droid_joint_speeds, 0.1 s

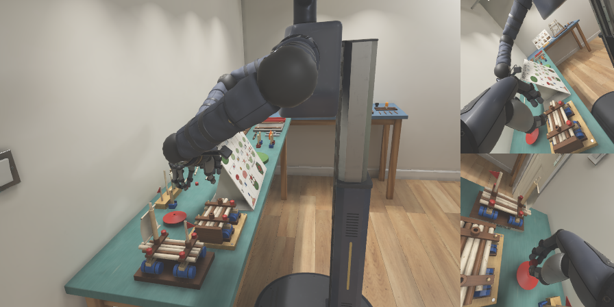R joints 70 9 -106 89 44 -38 39, 456 138 158, 3 3 -100, 46 89 4, 7, tips 14 34 124, 25 56 126, 6 56 125, -10 43 56, -22 42 51. L joints 74 94 -107 116 147 -56 -107, 296 283 267, -1 -39 -92, 1 92 -39, 20, tips 15 -29 125, 23 -64 125, 7 -65 125, -10 -40 66, -21 -39 60. Torso joints 828. Base. Camera 31 1064 620, 25 -91 -33, -97 -24 -7

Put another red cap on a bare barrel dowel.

[0.19, -0.65, -0.40, -0.54, 1.36, 0.51, -1.49, 1.00, 0.000, 0.000, 0.000, 0.000, 0.000, 0.000, 0.000, 0.000, 0.000, 0.000, 0.000, 0.000, 0.000, 0.000, 0.000, 0.00, 0.00, 0.00, 0.01, -0.01, 0.01, 0.01, 0.79, 0.000, 0.000, 0.000, 0.000, 0.000, 0.000, 0.000, 0.000, 0.000, 0.000, 0.000, 0.000, 0.000, 0.000, 0.000, 0.001, 0.000, 0.000, 0.00]
